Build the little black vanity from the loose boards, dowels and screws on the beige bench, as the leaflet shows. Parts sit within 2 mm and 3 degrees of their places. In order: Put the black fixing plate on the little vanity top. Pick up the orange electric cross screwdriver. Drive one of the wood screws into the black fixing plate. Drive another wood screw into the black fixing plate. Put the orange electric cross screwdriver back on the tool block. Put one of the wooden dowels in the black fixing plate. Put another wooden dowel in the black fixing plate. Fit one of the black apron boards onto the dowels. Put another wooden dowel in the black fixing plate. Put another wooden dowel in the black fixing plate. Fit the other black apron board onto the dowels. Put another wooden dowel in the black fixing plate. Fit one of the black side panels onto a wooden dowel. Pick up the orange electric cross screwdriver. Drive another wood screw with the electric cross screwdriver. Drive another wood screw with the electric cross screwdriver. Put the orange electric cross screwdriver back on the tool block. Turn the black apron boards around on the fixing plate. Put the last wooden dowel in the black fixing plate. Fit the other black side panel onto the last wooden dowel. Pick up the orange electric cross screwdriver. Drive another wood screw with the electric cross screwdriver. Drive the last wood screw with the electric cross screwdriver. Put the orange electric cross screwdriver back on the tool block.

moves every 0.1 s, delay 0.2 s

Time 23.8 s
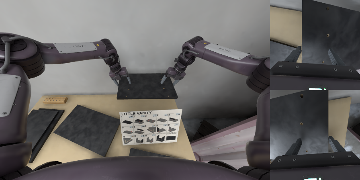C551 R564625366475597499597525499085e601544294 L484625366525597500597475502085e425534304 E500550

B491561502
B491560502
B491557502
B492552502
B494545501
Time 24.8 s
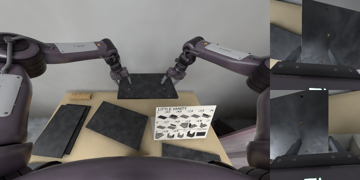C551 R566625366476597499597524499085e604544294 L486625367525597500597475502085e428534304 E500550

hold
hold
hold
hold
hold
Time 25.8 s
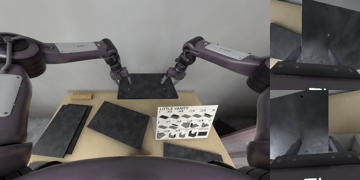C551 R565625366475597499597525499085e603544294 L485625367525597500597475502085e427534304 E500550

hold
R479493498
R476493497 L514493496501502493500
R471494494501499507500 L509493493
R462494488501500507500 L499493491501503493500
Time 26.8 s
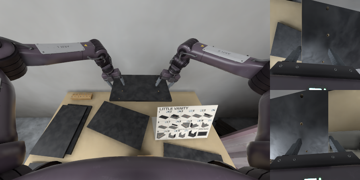C551 R551625359475597500597525496084e604545293 L471624362526597500597474499084e416533300 E500550

R449494478501502506500 L475493485501504495500
R450494478502502506500 L475493485501504495500
R451493480 L473493485500504495500
R451493479501502505500 L472494484500504495500
R453494479501502505500 L472495484500503496500
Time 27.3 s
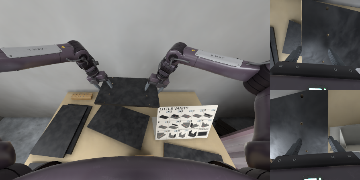C551 R531624348474596502596526492083e603547294 L451624355527596498596473494083e402532290 E500550

R456495479501502504500 L474496485500503497500
R463502480501502504500 L479504484500503497500
R472512480501502504500 L487512487501504497500
R481522481501502504500 L495522486
R487530483501502504500 L502529487500503498500
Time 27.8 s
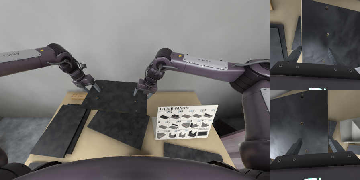C551 R513626338473596504595527488082e597549299 L433626348529596497595471489082e392533281 E500550

R489532484501502503500 L507534486500503498500
R487533484501502503500 L510535487500503498500
R485533484501502503500 L511535486500503497500
R483533484501502504500 L512534486500504497500
R483532483501503505500 L513534486500504496500
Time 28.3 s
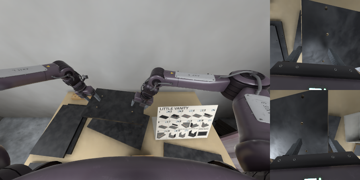C551 R510646329474596505595527484083e596559300 L430645342528596496595472485083e389540280 E500550

R483531484501503505500 L515535487500504495500
R483532485501504506500 L517535489500505495500
R483532486502505506500 L518535492500506495500
R484532486502506506500 L521535494500507495500
R484534487502507507500 L522536496500508495500
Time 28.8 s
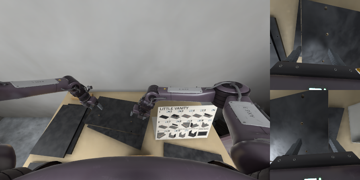C551 R508667320476597506595525479084e593571299 L430666337526596494594473480084e391550284 E500550

R483532489502507507500 L523535497499508495500
R484527491502506506500 L523533497499508494500
R483519494502505506500 L522525495499506494500
R483511497502504506500 L522517494499505494500
R483501501 L521508494
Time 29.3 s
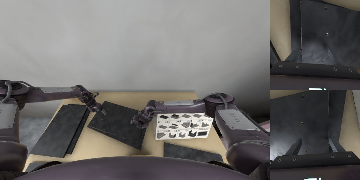C551 R508688312477597509592525469084e590584296 L432687338525596492591474469084e399562292 E500550

R483495504
hold
hold
hold
R482492505503502507500 L520497494499502494500
R482492506504502506500 L521498496501503493500
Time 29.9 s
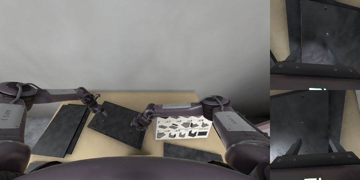C551 R508692310478597509591524467084e589588295 L432691338524597492591474467084e402565294 E500550

R482495507506502506500 L522501498501503492500
R482495508506502505500 L522503499501504492500
R482496507505502505500 L522503497501503492500
R482497507 L521504493
R482497506 L521503492
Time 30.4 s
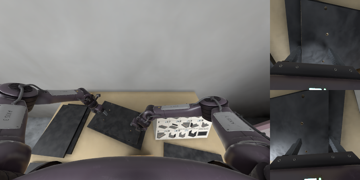C551 R507693311480597514591523466085e588589295 L433692340526597496590474464084e402567294 E500550

R482494505 L522500493
R482494505 L522499493
L522499492
hold
hold
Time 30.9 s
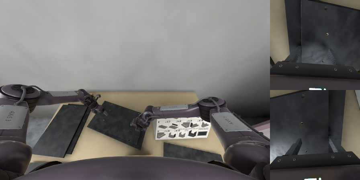C551 R507695311481597515591523466084e587590295 L433694341526597497590475464084e403568294 E500550

R482493506
R482492506 L522497492
R482491506 L522496492
R482490505 L522495491
R481490504 L523496490
R481492504 L522499490
R481494504 L522501491
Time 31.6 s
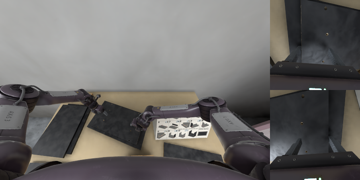C551 R507695311481597514591523466085e587590294 L433694340526596496590474464084e402568293 E500550

R482495505 L522501492
R482496505
hold
hold
R484496504 L520502493
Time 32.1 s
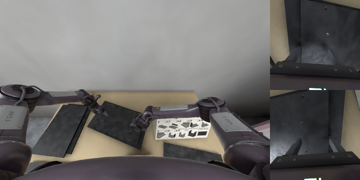C551 R507695311482597515591522466084e586590295 L433694340525597497590475464084e402568294 E500550

R487496503 L517501494
R490496502 L514501495e502511499
R493495501 L511501496e501512497
R497492500 L506497497e499509497
R501486499 L503491498e497504497
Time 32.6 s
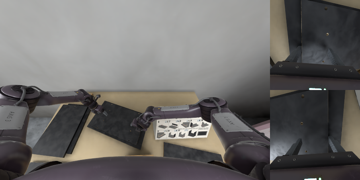C551 R507695311479597515591525466083e588590295 L432694341527596496589474464082e402569294 E500550

R503474499 L501482499e493498495
R505465498 L500474499e491492495
R510460497 L499476499e493491496
R512456499 L500484499e497495498
R515453500 L501492500
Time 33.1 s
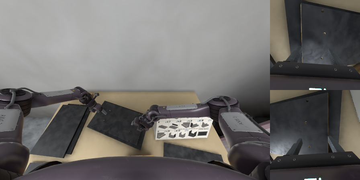C551 R509685310475595517589529466080e595585293 L432688340532595494587468463080e398568290 E500550

R517451500
R520452501
R523454502
R530459506
R536466511
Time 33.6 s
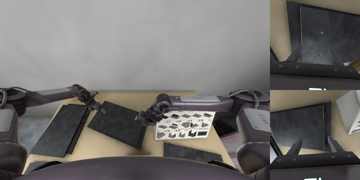C551 R517659311475595517589530466080e606572291 L432684341532595494587468463080e396567289 E500550

R540470514500500500500e527478474
R542472516e525480472
R543473517e522484471
R542474517e519487472
R540474516
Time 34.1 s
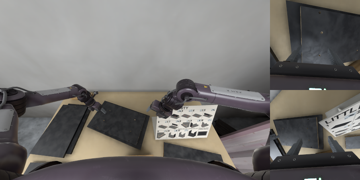C551 R537640317475595517589530466080e621559277 L432684341532595494587468463080e396567289 E500550

R537476514
R528482511
R518489506
R508494503
R502498500
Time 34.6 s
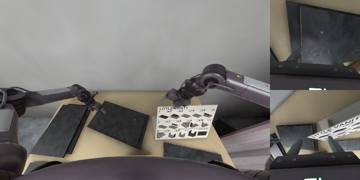C551 R557627326475595517589530466080e629554264 L432684341532595494587468463080e396567289 E500550

hold
hold
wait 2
R500500499
hold
R501500499
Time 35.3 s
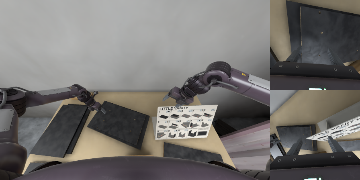C551 R559626326475595517589529466080e629554263 L432684341532595494587468463080e396567289 E500550

hold
hold
hold
B497501498
B490503489
B479506477
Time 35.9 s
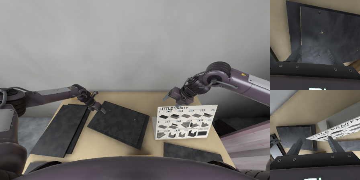C551 R560626326475595517589529466080e629554263 L432684341532595494587468463080e396567289 E500550

L500497496 B467510466
B457514457
B450516448
B445518442
R498500501 B441520438
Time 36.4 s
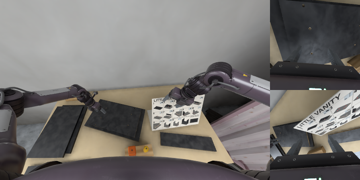C551 R559626325475595517589530466080e629554266 L432683339532595494587469463080e394566288 E500550

B440521437
B440521436
B443520439
B447518444
B454515451
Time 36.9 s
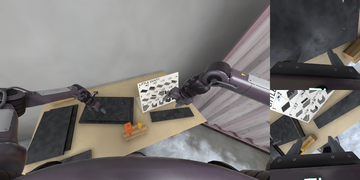C551 R559626327475595517589530466080e629554269 L432684341532595494587468463080e394567290 E500550

B462512460
B472509470
B482505481
hold
hold
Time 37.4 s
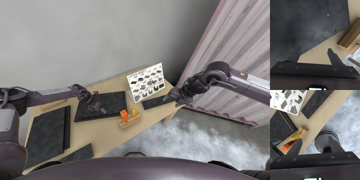C551 R559626328475595517589530466080e629554267 L432684342532595494587469463080e396567291 E500550

hold
hold
hold
hold
hold
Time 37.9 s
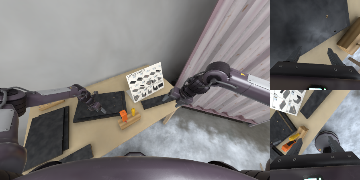C551 R559627326475595517589529466080e629554262 L432684340532595494587468463080e396567288 E500550

hold
hold
hold
L500491499500500500495
L500481498
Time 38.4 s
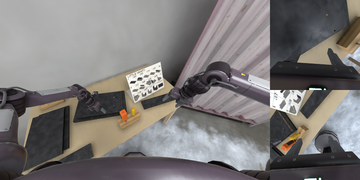C551 R559626327475595517589529466080e629554263 L432684341532595494587468463080e396567289 E500550

L500469498
L500458498
L500451499
L501449499
L502450498500501500500
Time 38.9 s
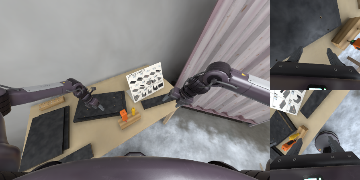C551 R559626326475595517589529466080e629554263 L432668341532595494587469463075e391560285 E500550

L506454497500502501500
L515465494501505502500
L526476490502508504500e506487506
L537487487502512506500e514488516
L544496485503515507500
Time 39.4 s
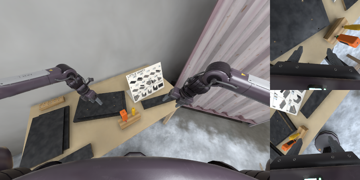C551 R559626327475595517589529466080e629554263 L437645339529596495586471458075e387550280 E500550

L547500484504515508500
L548500483504515508500
L547500483504516507500
L546500483504516507500
L544500484504514507500
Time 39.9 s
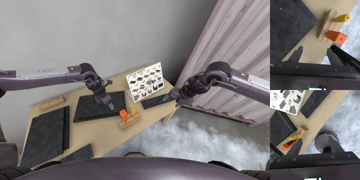C551 R559626327475595517589529466080e629554263 L461643331513599495574487434075e396545290 E500550

L541499486503513507500e542494525
L530499489502510505500e536494518
L519500493502507503500
L507500496
L500499498
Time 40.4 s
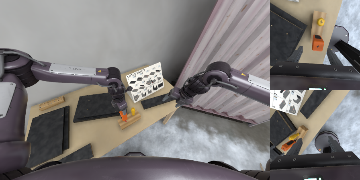C551 R559626327475595517589530466080e628554263 L481643324501600499556499417075e416543303 E500550

hold
hold
L500504498500501500500
L500509497500502500500
L498515497500502500500
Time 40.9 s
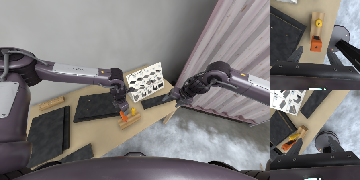C551 R559626327475595517589529466080e629554263 L483643323500600500555500417075e419542304 E500550

L498521497501503500500
L498526497
L498529498
L499530499
L499528499
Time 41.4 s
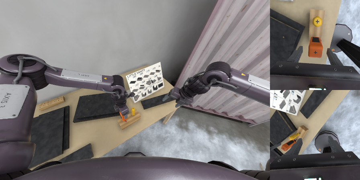C551 R559626327475595517589530466080e629554263 L483655322500600500552500414075e420548305 E500550

L499523499
L499518499
L499512499
L499506499
hold
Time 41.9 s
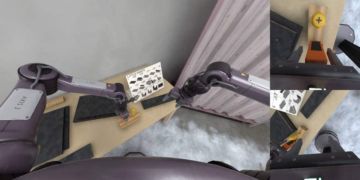C551 R559626326475595517589530466080e629554263 L482668322500600500552500414075e423556307 E500550

hold
L500499499500501500460
L500499499500501500460
L499499499500500500460
hold
hold
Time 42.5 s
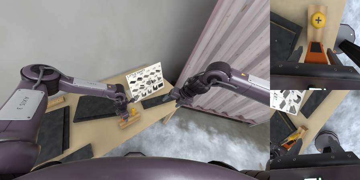C551 R559626327475595517589530466080e629554263 L483669322500600500551500414075e423557307 E500550

hold
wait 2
L499500499500500500460
L499500499500500500460
L499500499500500500490
L499500499500500500490
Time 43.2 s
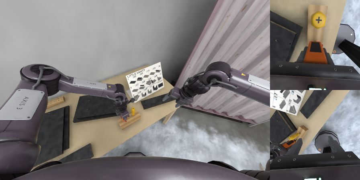C551 R559626327475595517589530466080e629554263 L483669322500600500551500414042e423557307 E500550

L499500499501500500490
hold
hold
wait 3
R505505498 L499494499
R512513496 L499488499
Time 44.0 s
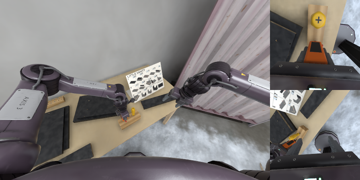C551 R559626327475595517589530466080e629554263 L483669322500600501551501414042e423557307 E500550

R521523494 L499478499500500500500
R530531492 L499470499e495482498
R534537491 L499464499e494478497
R536539491 L497463499500499500500e493478496
R536539491 L489470503500498500500
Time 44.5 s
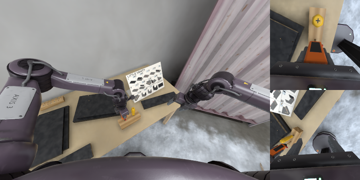C551 R571638324475595517589529466080e631556255 L482658322500600501551501414042e421551306 E500550

R536539491 L479479507500497500500
R534537492 L468487512500495500500
R531533493 L458493516500493500500
R524525494 L453497518500492500500
R516516496 L452499518500492500500
